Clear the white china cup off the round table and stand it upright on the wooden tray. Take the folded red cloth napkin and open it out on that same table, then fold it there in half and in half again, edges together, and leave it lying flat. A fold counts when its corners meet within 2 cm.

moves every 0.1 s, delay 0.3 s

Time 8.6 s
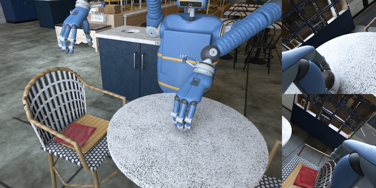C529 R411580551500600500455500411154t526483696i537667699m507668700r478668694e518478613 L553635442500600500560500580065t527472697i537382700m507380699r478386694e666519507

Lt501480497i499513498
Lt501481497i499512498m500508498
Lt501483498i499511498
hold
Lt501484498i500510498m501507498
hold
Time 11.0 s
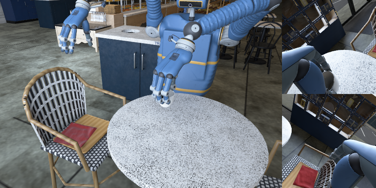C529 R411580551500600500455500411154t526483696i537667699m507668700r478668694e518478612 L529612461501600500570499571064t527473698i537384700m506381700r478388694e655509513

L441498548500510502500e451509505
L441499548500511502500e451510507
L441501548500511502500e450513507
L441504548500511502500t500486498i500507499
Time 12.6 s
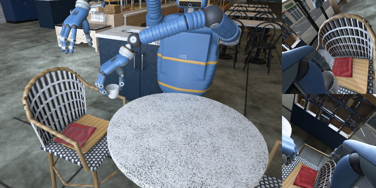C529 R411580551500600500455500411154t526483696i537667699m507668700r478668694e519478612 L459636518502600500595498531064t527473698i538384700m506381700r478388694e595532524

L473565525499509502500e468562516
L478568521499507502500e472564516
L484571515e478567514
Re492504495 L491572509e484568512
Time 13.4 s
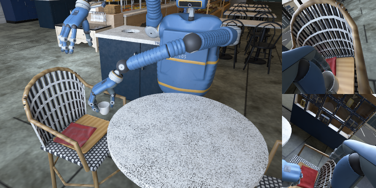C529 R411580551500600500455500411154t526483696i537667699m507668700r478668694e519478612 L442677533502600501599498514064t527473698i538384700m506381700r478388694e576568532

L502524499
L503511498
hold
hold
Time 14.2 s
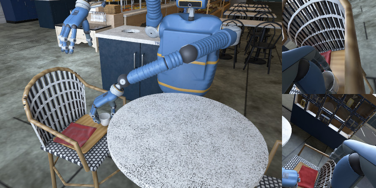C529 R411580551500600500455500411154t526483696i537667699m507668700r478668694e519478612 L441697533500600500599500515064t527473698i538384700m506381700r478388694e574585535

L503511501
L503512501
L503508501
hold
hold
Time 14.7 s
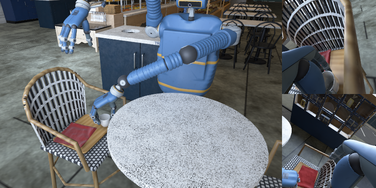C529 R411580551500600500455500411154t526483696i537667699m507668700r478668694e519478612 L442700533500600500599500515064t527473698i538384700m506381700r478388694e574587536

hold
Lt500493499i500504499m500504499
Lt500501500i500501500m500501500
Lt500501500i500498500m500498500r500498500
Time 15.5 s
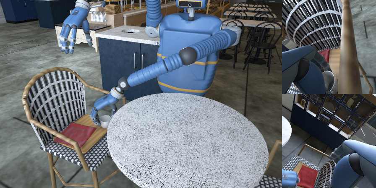C529 R411580551500600500455500411154t526483696i537667699m507668700r478668694e519478612 L442702533500600500599500515068t527475698i538382700m506380700r478387694e574588536

Lt500507500m501490499r500484500
Lt500503500
hold
hold
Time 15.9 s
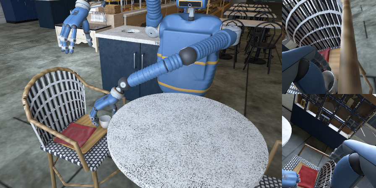C529 R411580551500600500455500411154t526483696i537667699m507668700r478668694e519478612 L442702533500600500599500515088t527483698i537370700m506369700r478372694e574588536

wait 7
Ri499500500m500498500
Ri497500500m500477499r500487502
Ri493500499m501436480r500441493
Ri492500499m502416444r502403452
Ri493501499m503435427r503420421
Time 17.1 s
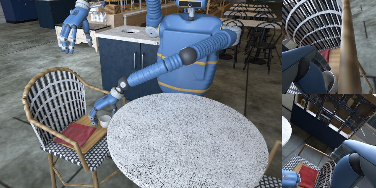C529 R411580551500600500455500411154t526483696i537667698m507667700r478668694e519478612 L442702533500600500599500515092t526485698i537367700m507366699r478366694e573588536

Rm502472447r503464432
Rr502496464
Ri500499500m501499493r501500487
Rr500500494
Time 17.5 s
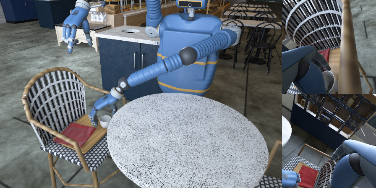C529 R411580551500600500455500411114t526482696i528667697m509577644r480569645e519478612 L442702533500600500599500515092t526485698i537367700m507366699r478366694e573588536

Rt500508502i500492502 L502494501
Rt500512502i500485502 L502486501
Rt500510501i500482502 L501472501
Rt500511500i500486501 L501456500500499500500
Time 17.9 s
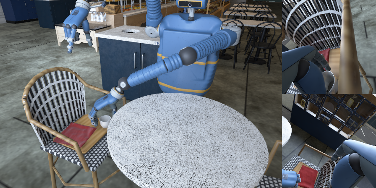C529 R411580551500600500455500411110t526482696i527666697m511570620r482564608e519478612 L442702533500600500599500515092t526485698i537367700m507366699r478366694e573588536

Rt500510500i500488500 L501442500500498500500
Rt500511500i500489500 L502432499
Rt500511500i500490500 L502426500500498499500e503457495
Rt500510500i500489500 L501424500m500501500e505459497
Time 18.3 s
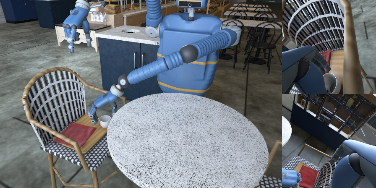C529 R411580551500600500455500411087t527496698i527647700m511570619r481564607e519478612 L442696533500600500599500515092t526485698i537367700m507366699r478366694e574583534

Rt500510500i500489500 L503423499501498499500e507459497
Rt500510500i500489500 L506424496501498499500
Rt500510500i500495500 L512426493501497499500
Rt500510500i500496500 L519428489501496499500
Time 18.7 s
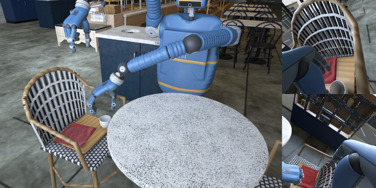C529 R411580551500600500455500411065t527511698i527633700m511570619r481564607e519478612 L442675533499600499599501517092t526485698i537367700m507366699r478366694e576567531

R501498499500502500500t500501500i500499500 L527431485501494499500
R500500495499504500500t500502499i500492499m500500499r500500498 L535435481501493499500
R498502489498509500500t500502500i500498500m500500501r500500499 L540440477501492499500
R496505482498514499500t500505500m500500501 L545445473501491499500e537459486
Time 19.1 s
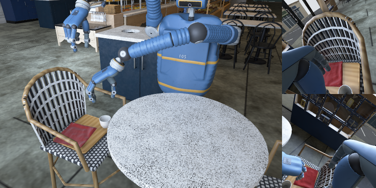C529 R411580551501600500455500411048t527523698i527623700m511570619r481564607e519478612 L444652530499600499598501520092t527485698i537367700m507366699r478366694e582552529

R493507477497519499500t500507500i500497500m500500499 L547448472501491499500
R492509472497522498500t500503500i500501500m499500500r500500501 L549449471501491498500
R491509470496523499500e506523469 L551451471501491498500
R491510469496524499500m500500501e504522472 L553453471500491498500
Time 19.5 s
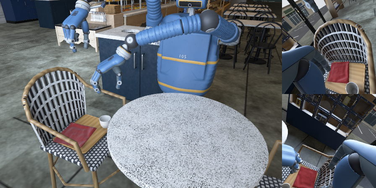C529 R410581548501600499448500414043t527526698i527620700m511570620r481564606e520479610 L455633524498600500596502528092t527485698i537367700m507366699r478366694e594535524

R491511470496525499500i499501500e503521474 L556456471501491498500
R491511471496525499500e503523473 L558459471503491499500
R491512472496525499500e504526470 L560462470505490500500
R492513473496525499500e505529469 L562466469506489501500
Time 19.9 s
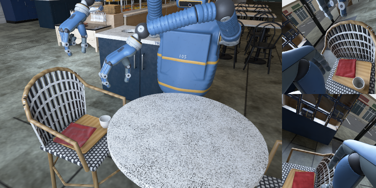C529 R407585539504600495429499430040t527529698i527620700m510570620r481564607e523485601 L470618514498600500593502538092t527485698i537367700m507366699r478366694e609522520

R493515474496525499500e505531467 L564469469507489502500
R493516475496525499500e506534467 L566472470507488503500
R493519475495524499500e504535467 L567474471507488503500
R493523475495524500500e502536469 L568476471507488503500
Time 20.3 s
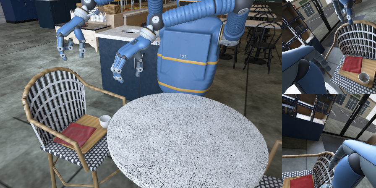C529 R404589530505599490412500452041t527529698i527621700m511570620r481564607e525492593 L488606505496600502588502548092t527485698i537367700m507366699r478366694e627513516

R493532474494523500500e497536471 L567477471507489502500
R492544471494522501500e491537473 L564479472507490502500
R492556471493520501500e487539473 L556481476506491501500
R493564473493519502500e485540474 L545486481505493501500
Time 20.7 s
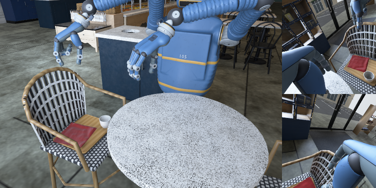C529 R402595521504599484403501477041t527529698i527621700m511570620r481564607e527501584 L508598496490599508581503559092t527485698i537367700m507366699r478366694e650509513

R494569478492518502500e486543474 L530490488504495500500
R495571481492517502500e487546474 L517494493
R495573484492517502500e487551473
R494573485492517502500e490559472
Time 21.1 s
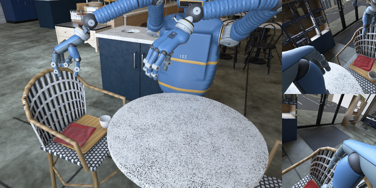C529 R398611512500598478400500500041t527529698i526621700m511570620r481564607e525511577 L526592488485598513574502567092t527485698i537367700m507366699r478366694e669510513

R492573486493515502500
R491573487495511501500
R489572488
R487572489
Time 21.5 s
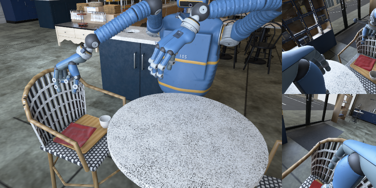C529 R396633505494595471402499519041t527529698i526621700m511570620r481564607e521524569 L530590486485598515573501569092t527485698i537367700m507366699r478366694e673510513

R485570490
R484568491
R486559493
R489546495
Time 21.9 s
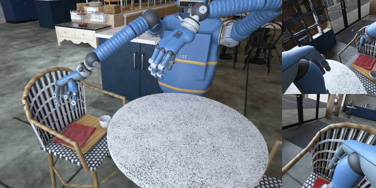C529 R392657501491594468404500529041t527529698i526621700m511570620r481564607e517543563 L530591486485598515573500569092t527485698i537367700m507366699r478366694e673510513

R493530497
R496515499
hold
hold
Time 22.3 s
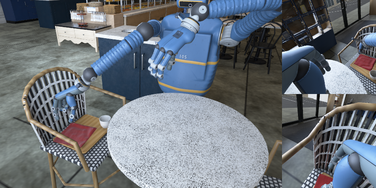C529 R388677498491594468404500529041t527529698i526621700m511570620r481564607e510560560 L529591486485598515573500569092t527485698i537367700m507366699r478366694e673510513

hold
hold
hold
hold
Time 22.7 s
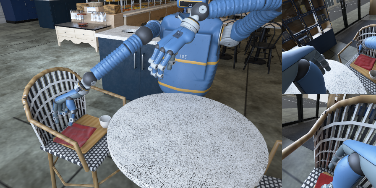C529 R386681497490594468404500529041t527529698i526621700m511570620r481564607e508564560 L530591486485598515573500569092t527485698i537367700m507366699r478366694e673510513

R501496501
hold
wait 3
Li500498500
Lt500506501i498491501m500517494r500508498
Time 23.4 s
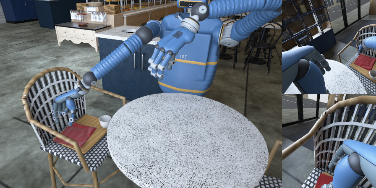C529 R387681497490594467404500529041t527529698i526621700m511570620r481564607e509564560 L530591486485598515573500569092t527485698i537367700m507366699r478366694e673510513

Lt500517501i495482501m501541474r500536485
R500497502 Lt500525500i491473499m503558440r502565450
Lt501518499i492482498m503542434r503556425
Lt500515497i495488497m502517454r503527440
Lm501502483r502505472
Lm500500494r501501490
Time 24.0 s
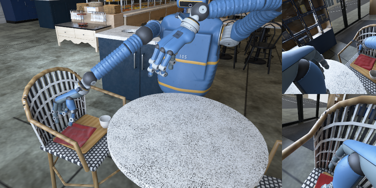C529 R387681497490594468404500529041t527529698i526621700m511570620r481564607e509564560 L530591486485598515573500569097t526502699i531345701m508413667r479409672e673510513

Lr500499493
hold
hold
hold
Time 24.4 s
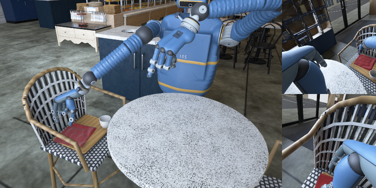C529 R386680498490594467404500529041t527529698i526621700m511570620r481564607e509563560 L530591486485598515573500569108t526517696i526336698m511430622r482437612e673510513

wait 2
L501498500
L500498496499499501500
L499498490499497503500e496501498
L498497482498495505500e497500499
L498496475498494507500e498499500
L498495468497493509500
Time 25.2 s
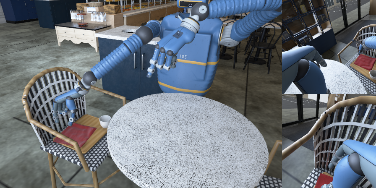C529 R386680498490594468404500529041t527529698i526621700m511570620r481564607e509563560 L530590486485598515573500569109t526517696i526335698m510430620r482435607e673510513

L500493462497492511500e501499501
L501491456497491513500e503498502
L504489452496491514500e503496503
L507487450496491516500e504496504
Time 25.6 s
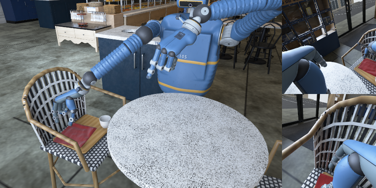C529 R386680498490594467404500529041t527529698i526621700m511570620r481564607e509563560 L528590479478597512568506573109t526517696i526335698m510430620r482435607e674509514

L511485449496491517500e505495504
L515483449497492517500e506495505
L520483452497494517500e506494505
L524482455498496517500e506494506
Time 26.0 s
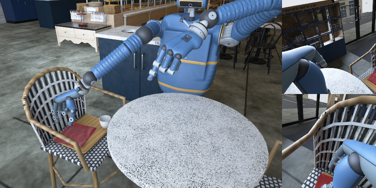C529 R386680498490594467404500529041t527529698i526621700m511570620r481564607e509563560 L527587464464593507560517578109t526517696i526335698m510430620r482435607e676508515

L530483461499498517500e506493507
L535483466501500516500e507494507
L540486473503501514500e508494507
L545489481504503512500e507494507
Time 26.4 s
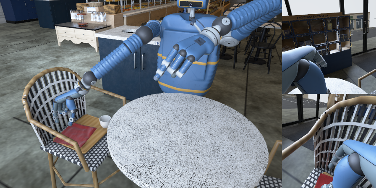C529 R387680498490594468404500529041t527529698i526621700m511570620r481564607e509563560 L531582447447585502550530581109t526517696i526335698m510430620r482435607e680505518

L548493488506504510500e506493508
L552495494508505508500e504492509
L555499500510507506500
L557502506512507504500
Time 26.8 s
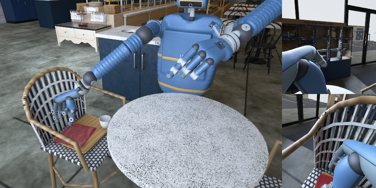C529 R387680497490594467404500529041t527529698i526621700m511570620r481564607e509563560 L542577437433574505546536581109t526517696i526335698m510430620r482435607e686503521

L558505511513508502500
R500499501 L559506515514507500500
L558506517515507499500
L556507519515507498500
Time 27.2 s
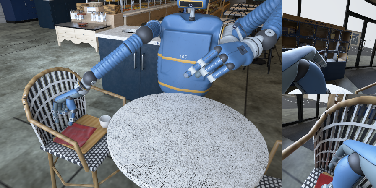C529 R387680497490594468404500529041t527529698i526621700m511570620r481564607e509563560 L559576436427567516548533582109t526517696i526335698m510430620r482435607e692501525

L553507520515507497500
L549507520514506496500
L544505519513505496500
L538504517512504496500
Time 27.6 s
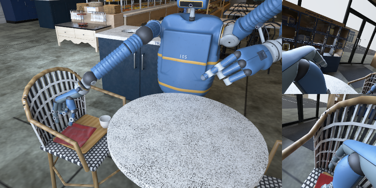C529 R387680497490594468404500529041t527529698i526621700m511570620r481564607e509563560 L577578441428562531553521582109t526517696i526335698m510430620r482435607e696499529

L531502514510504496500
L523501511507503497500
L514500508505503498500
L507499505
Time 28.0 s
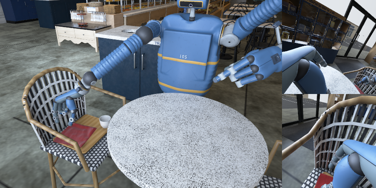C529 R387680497490594468404500529041t527529698i526621700m511570620r481564607e508564560 L593580448431559543557508582109t526517696i526335698m510430620r482435607e698497532

hold
hold
L500499502500500499500
hold
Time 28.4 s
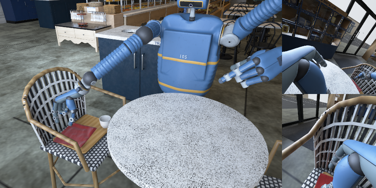C529 R387680497490594468404500529041t527529698i526621700m511570620r481564607e508564560 L599581450433557548559501581109t526517696i526335698m510430620r482435607e699497532

hold
L499498501
hold
hold
